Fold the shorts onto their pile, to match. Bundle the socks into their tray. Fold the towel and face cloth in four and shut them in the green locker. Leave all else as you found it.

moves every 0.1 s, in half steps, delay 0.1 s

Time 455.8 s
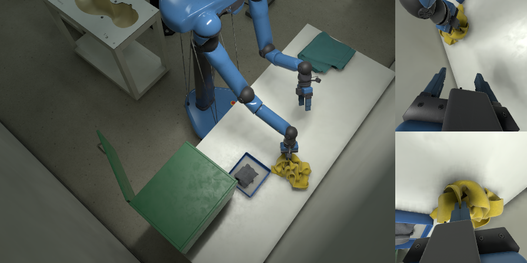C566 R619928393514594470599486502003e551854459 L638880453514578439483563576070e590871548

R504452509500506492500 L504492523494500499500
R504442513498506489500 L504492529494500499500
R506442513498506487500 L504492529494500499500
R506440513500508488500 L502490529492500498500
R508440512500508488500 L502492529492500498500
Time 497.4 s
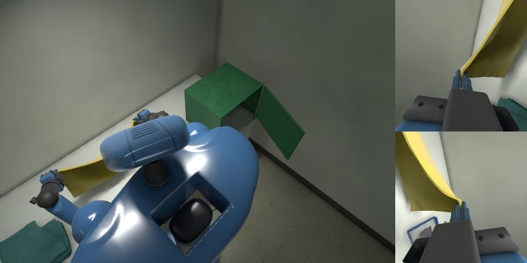C553 R413759464426553541462416539003e480798409 L331759383460552575538584461003e392797320

hold
hold
hold
hold
hold
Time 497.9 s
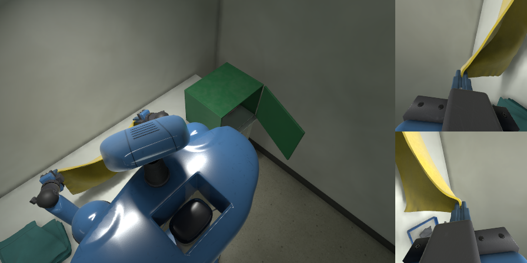C553 R413759464426553541462416539003e480798409 L330759383460552575538584461003e392797320

hold
hold
hold
hold
hold
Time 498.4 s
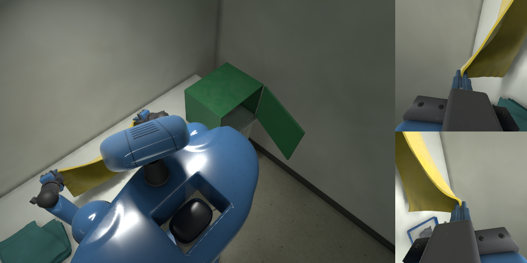C553 R413759464426553541462416539003e480798409 L330759383460552575538584461003e392797320

hold
hold
R504504498 L500504496498500500500
R506510499 L499510494
R508514501498502500500 L499514490498500498500
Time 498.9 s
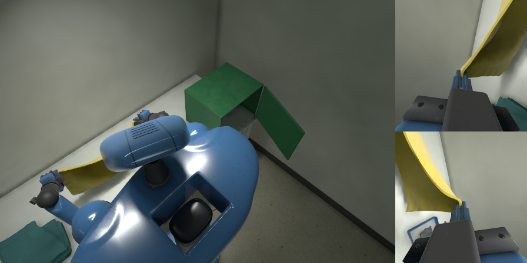C553 R414760464426553541462416539003e481798407 L330760382460553575538584461003e392797320

R512518501496502498500 L501516488
R512518499 L501518488498498498500
R512518499498500498500 L499518488498498498500
R512518499498500498500 L499518490496500498500
R510518501498500498500 L501518490
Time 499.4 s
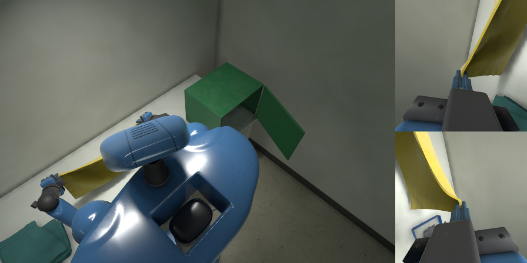C553 R417765464427555541461418541003e484800404 L330765379461555574540582459003e395798318

R510514501498500498500 L501514490498500498500
R508512501498500498500 L499510492
L498506496498500500500
R502502500 L500502498
hold
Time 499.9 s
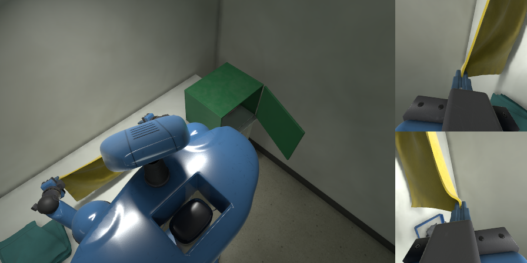C553 R419768464428556540460418542003e486801403 L330768378462557573541581458003e396799316

hold
hold
hold
hold
hold
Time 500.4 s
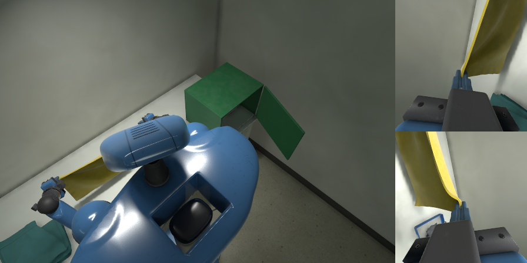C553 R419768464428556540460418541003e486801402 L330768378462557573541581458003e396799316

hold
hold
hold
hold
hold
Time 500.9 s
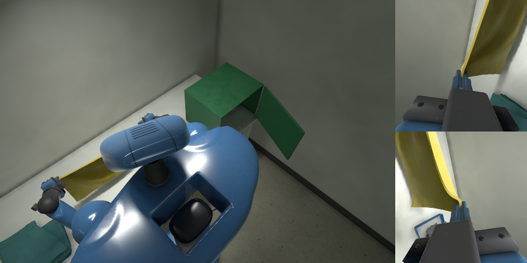C553 R419768464428556540460418541003e486801403 L330768378462557573541581458003e396799316

hold
hold
hold
hold
hold
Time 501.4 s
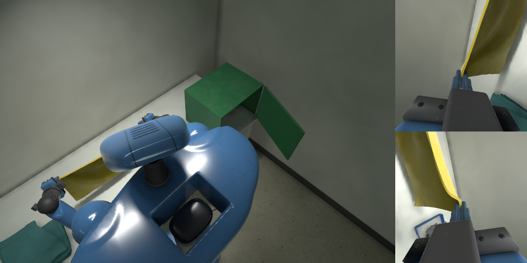C553 R419768464428556540460418541003e486801403 L330768378462557573541581458003e396799316

hold
hold
hold
hold
hold
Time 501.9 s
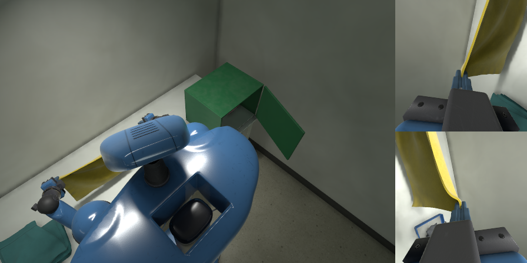C553 R419768464428556540460418541003e486801402 L330768378462557573541581458003e396799316

hold
hold
hold
hold
hold
